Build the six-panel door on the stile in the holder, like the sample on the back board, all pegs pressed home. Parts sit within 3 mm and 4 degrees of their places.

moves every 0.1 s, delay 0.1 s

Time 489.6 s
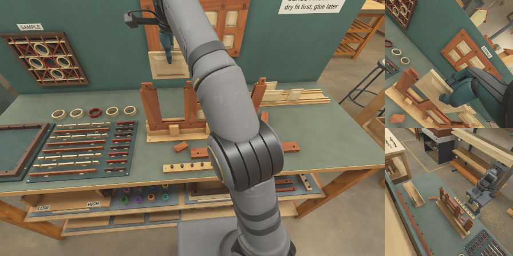C549 R485565371501600500492500600010t513527604i520549606m505549606e520558284 E495548

hold
hold
hold
R500505508
R498511516
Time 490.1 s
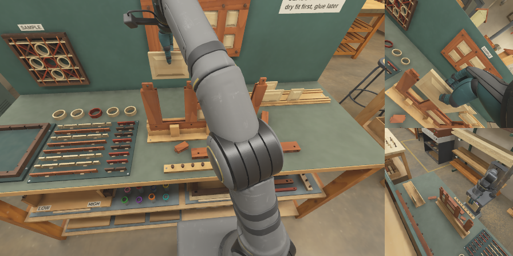C548 R484558371501600500491500600010t513527604i520549606m505549606e520552286 E495548

R494521530501499500500
R491530538
R492535534
R495535524501500500500
R498530511t502513496i498493497m500492496
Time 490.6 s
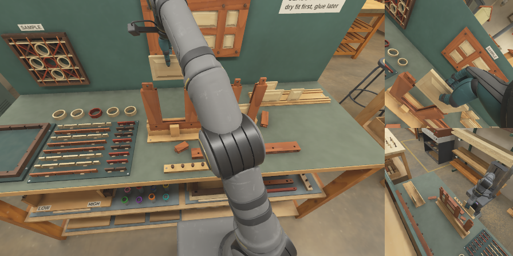C548 R482568383501600500490500600010t513527604i520549606m505549606e516556293 E495548

R500522504
R501513500
R501506500
hold
hold
